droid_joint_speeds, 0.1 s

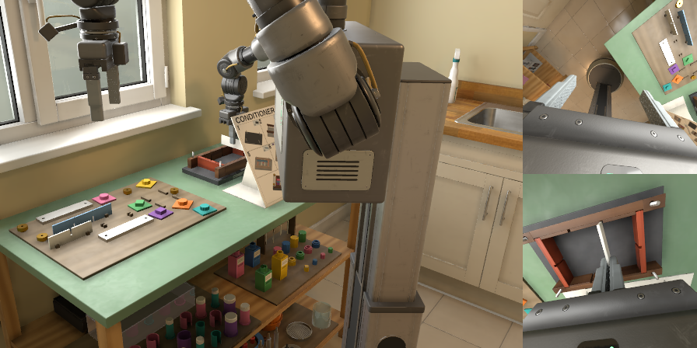R joints 77 89 -111 58 -60 17 -76, 244 -806 101, 1 0 -100, -65 -76 0, 3. L joints 150 -3 -134 104 -29 49 -161, 456 34 451, 0 0 -100, 0 -100 0, 110. Torso joints 870. Base. Camera 195 936 693, -3 -92 -38, -100 2 2

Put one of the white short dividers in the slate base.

[-0.04, -0.02, -0.02, -0.02, 0.05, 0.04, 0.02, 1.00, 0.00, -0.01, 0.00, -0.01, 0.00, 0.00, 0.00, 0.00, 0.000, 0.000, 0.000, 0.00]
